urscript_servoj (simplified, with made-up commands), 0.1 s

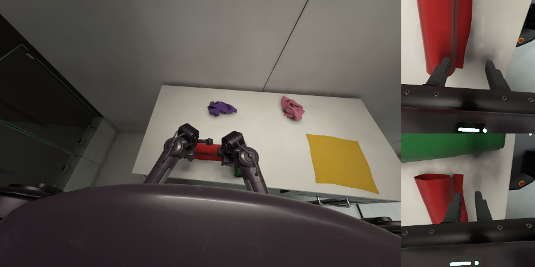R joints -12 2 -18 109 -21 -97 -50, 365 -92 967, 3 0 -100, -100 2 -3, 22. L joints -7 2 -23 105 -11 -98 -57, 382 77 968, 1 1 -100, -100 2 -1, 59. Torso joints 945. Base. Head 5 60. Camera 120 6 1639, 50 4 -87, 9 -100 0
right: servoj([-0.2035, 0.0279, -0.3154, 1.9085, -0.3602, -1.6861, -0.8757])
right: rq_move(204)
left: servoj([-0.1218, 0.0352, -0.3970, 1.8411, -0.1989, -1.7046, -0.9933])
left: rq_move(118)
set_torso([0.945])
set_base([0.000, 0.000, 0.0000])
set_head([0.0877, 1.0463])

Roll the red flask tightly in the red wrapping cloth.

right: servoj([-0.2407, 0.0380, -0.2439, 1.9499, -0.3832, -1.6611, -0.9305])
left: servoj([-0.0633, 0.0259, -0.4339, 1.7852, -0.1917, -1.6921, -0.9641])
left: rq_move(65)
set_head([0.0898, 1.0453])
